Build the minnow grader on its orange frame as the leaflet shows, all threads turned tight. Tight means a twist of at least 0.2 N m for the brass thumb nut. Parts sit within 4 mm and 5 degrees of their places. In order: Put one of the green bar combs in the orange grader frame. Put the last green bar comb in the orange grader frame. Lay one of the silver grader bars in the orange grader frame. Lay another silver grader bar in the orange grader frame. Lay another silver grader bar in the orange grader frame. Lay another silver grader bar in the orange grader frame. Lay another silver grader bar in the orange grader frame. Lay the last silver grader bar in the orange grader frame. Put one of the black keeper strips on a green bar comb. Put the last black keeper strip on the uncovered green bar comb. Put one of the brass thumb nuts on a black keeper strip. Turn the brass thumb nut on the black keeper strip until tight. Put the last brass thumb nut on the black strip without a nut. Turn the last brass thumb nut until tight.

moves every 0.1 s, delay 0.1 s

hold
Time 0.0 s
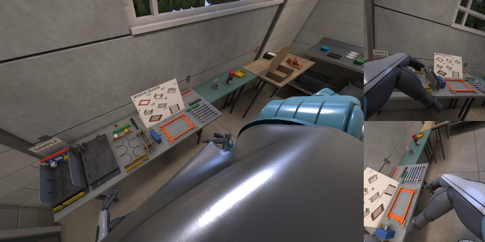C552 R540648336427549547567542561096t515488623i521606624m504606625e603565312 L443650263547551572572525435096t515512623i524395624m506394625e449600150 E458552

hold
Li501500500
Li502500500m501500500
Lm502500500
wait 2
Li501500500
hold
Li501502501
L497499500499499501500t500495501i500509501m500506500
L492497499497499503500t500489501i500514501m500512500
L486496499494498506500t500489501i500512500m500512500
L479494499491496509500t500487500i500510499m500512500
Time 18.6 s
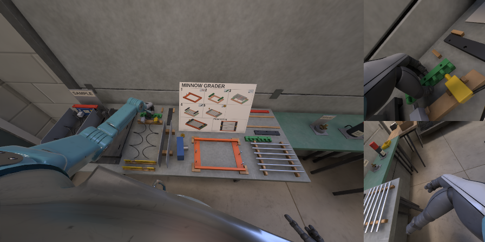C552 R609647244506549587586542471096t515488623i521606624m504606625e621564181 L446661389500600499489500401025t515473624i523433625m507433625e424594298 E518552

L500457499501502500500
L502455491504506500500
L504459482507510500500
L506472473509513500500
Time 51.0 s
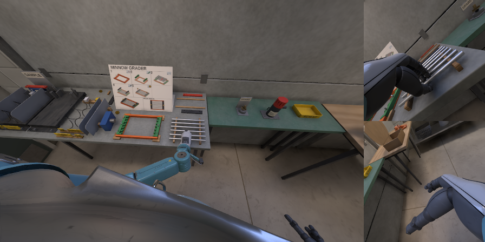C552 R609647244506549587586542471096t515488623i521606624m504606625e621564181 L508660340503590544493544410012t515467624i524440626m506440625e440612264 E518552

Lt500496500i500505500m500505500
Lt500501500i500502500m500505500
Lt500495499i499503499m500502499
Lt501489496i498504498m500503497
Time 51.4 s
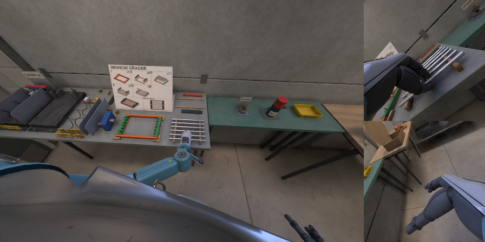C552 R609647244506549587586542471096t515488623i521606624m504606625e621564181 L508660340503590544493544410008t515466625i524443626m506443626e440612264 E518552

L500499500t502484494i498506497m500505496
L499491500t502485495
L496482502i499508497m499507497
L483476509t501487496
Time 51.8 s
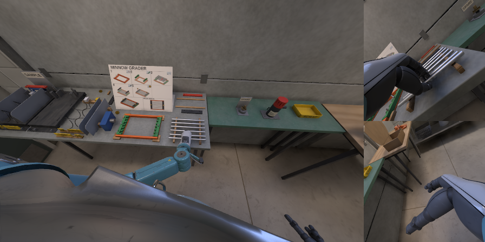C552 R609647244506549587586542471096t515488623i521606624m504606625e621564181 L508657340503590544493544410006t515463624i523443625m507443625e440612264 E518552

L468475517
L457480523e462492512
L453487526e460489514
L451493528e461486512
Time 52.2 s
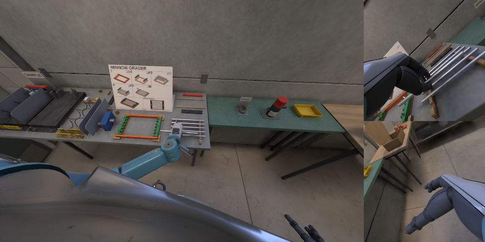C552 R609647244506549587586542471096t515488623i521606624m504606625e621564181 L494648347503590543493544410006t515464624i524443625m506443625e429611266 E518552

L450498527e463485510
L450499527e465483509
L449500527501499500500e468482509
L449500528
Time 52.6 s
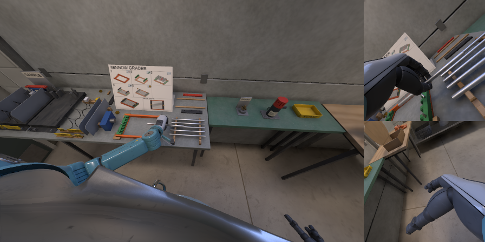C552 R609647244506549587586542471096t515488623i521606624m504606625e621564181 L473647359503590544493544410006t515464624i524444625m506443625e413604271 E518552

L450500527
L450500527
L450502527
L452505526
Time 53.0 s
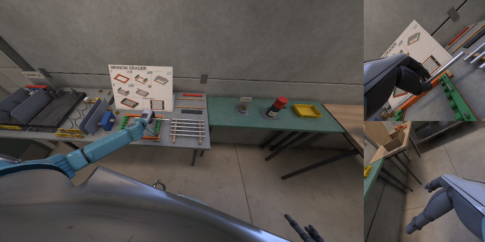C552 R609648244506549587586542471096t515488623i521606624m504606625e621564181 L451648370503590544494544411006t515464624i524444625m506443625e402597274 E518552

L457507523e489487510
L467507518
L478506512
L489504505
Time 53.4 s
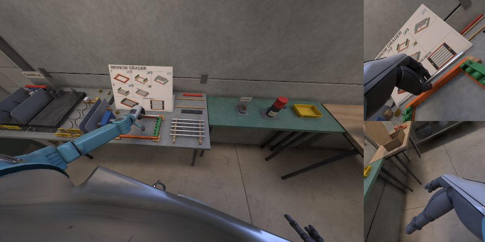C552 R609647244506549587586542471096t515488623i521606624m504606625e621564181 L435650379503590544494544411006t515464624i524444625m506443625e397591278 E518552

hold
hold
hold
L501506500
L501512501499500499500
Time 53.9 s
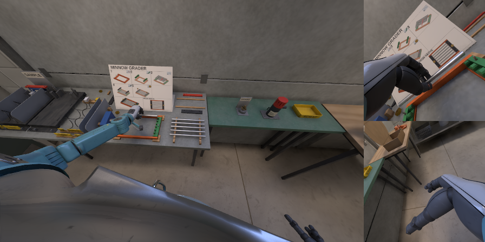C552 R609647244506549587586542471096t515488623i521606624m504606625e621564181 L433651380503590544494544411006t515464624i524444625m506443625e397591278 E518552

L501514501499499499500
L501512500
L500511499
L500510499
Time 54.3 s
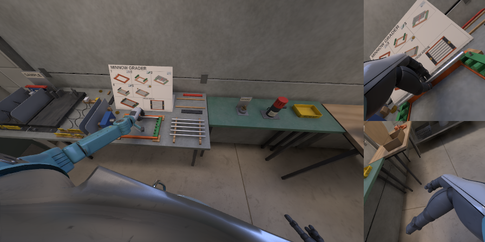C552 R609647244506549587586542471096t515488623i521606624m504606625e621564181 L433656380503590543495544410006t515464624i524444625m506443625e400594278 E518552

L500509500
L500508500
hold
hold
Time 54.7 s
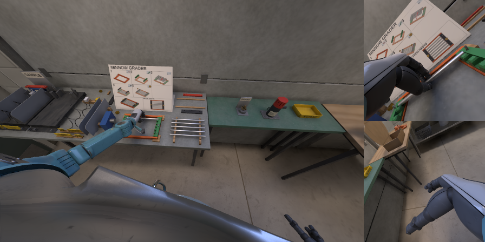C552 R609647244506549587586542471096t515488623i521606624m504606625e621564181 L433660380503590543495544410005t515464624i524444625m506443625e404597278 E518552

hold
L501501500t501489496i499505498m500505498
Lt500496499i500502500m500502500
Lt500501500i500499500m500499500
Lt500501500i500499500m500499500
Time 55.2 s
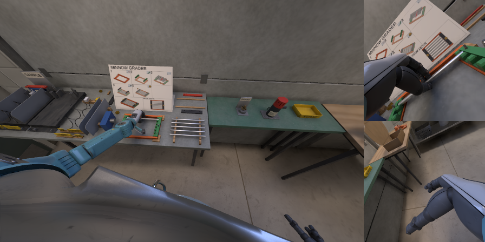C552 R609647244506549587586542471096t515488623i521606624m504606625e621564181 L433661380503590544495544410006t515464624i524443625m506443625e404597278 E518552

Lt500502500i500498500m500498500
Lt500503500i500498500m500497500
Lt500504500i500496500m500495500
Lt500505500m500495500
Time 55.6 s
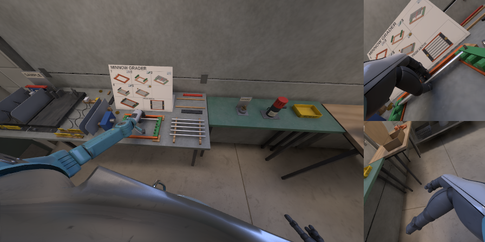C552 R609647244506549587586542471096t515488623i521606624m504606625e621564181 L434661380503590544495544410009t515466624i524441625m506442625e404597278 E518552

Lt500505500m500495500
Lt500505501m500495501
L499499501t500505501i500498500
L499492501
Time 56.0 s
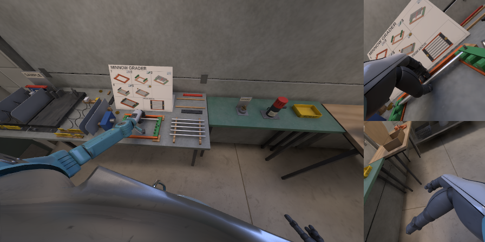C552 R609647244506549587586542471096t515488623i521606624m504606625e621564181 L434660380503590544495544410014t515468623i524439625m506439624e404597278 E518552

L501482501t500504501i500498500
L506469499t501500500m500500501
L512461494t500498500m500501500
L525462487e484485502
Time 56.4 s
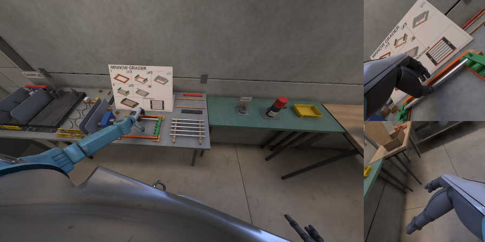C552 R609647244506549587586542471096t515488623i521606624m504606625e621564181 L434653380503590544495544410021t515472625i524437625m506435625e399593278 E518552

L537468482t500498500e494494501
L545478478500501499500e505505499
L548488476500501498500e513513497
L549495475499501497500e519518496
